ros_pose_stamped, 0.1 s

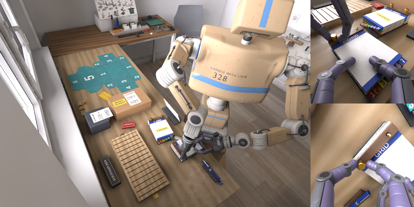R 423 -156 52, 0 0 -100, -99 12 0, 14, tips 0 -16 145, 0 15 146. L 349 -94 45, 10 -87 -49, -99 -11 1, 24, tips 0 21 146, 0 -20 147. Base. Camera 926 -235 914, -68 -13 -72, -25 96 7
right_pose: {position: {x: 0.4229, y: -0.1557, z: 0.0521}, orientation: {x: 0.662, y: -0.749, z: 0.000, w: 0.003}}
right_gripper: {position: 0.0145}
right_thumb: {thumb_x: 0.0000, thumb_y: -0.0158, thumb_z: 0.1454}
right_index: {index_x: 0.0000, index_y: 0.0152, index_z: 0.1460}
left_pose: {position: {x: 0.3490, y: -0.0938, z: 0.0450}, orientation: {x: 0.645, y: -0.573, z: 0.376, w: 0.338}}
left_gripper: {position: 0.0244}
left_thumb: {thumb_x: 0.0000, thumb_y: 0.0208, thumb_z: 0.1463}
left_index: {index_x: 0.0000, index_y: -0.0202, index_z: 0.1468}
base: {forward: 0.0000, left: 0.0000, turn_left: 0.000}

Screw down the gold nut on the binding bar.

right_pose: {position: {x: 0.4237, y: -0.1561, z: 0.0540}, orientation: {x: 0.828, y: -0.560, z: 0.001, w: 0.001}}
right_gripper: {position: 0.0154}
right_thumb: {thumb_x: 0.0000, thumb_y: -0.0164, thumb_z: 0.1454}
right_index: {index_x: 0.0000, index_y: 0.0155, index_z: 0.1460}
left_pose: {position: {x: 0.3481, y: -0.0923, z: 0.0390}, orientation: {x: 0.647, y: -0.576, z: 0.371, w: 0.334}}
left_gripper: {position: 0.0260}
left_thumb: {thumb_x: 0.0000, thumb_y: 0.0216, thumb_z: 0.1461}
left_index: {index_x: 0.0000, index_y: -0.0207, index_z: 0.1475}
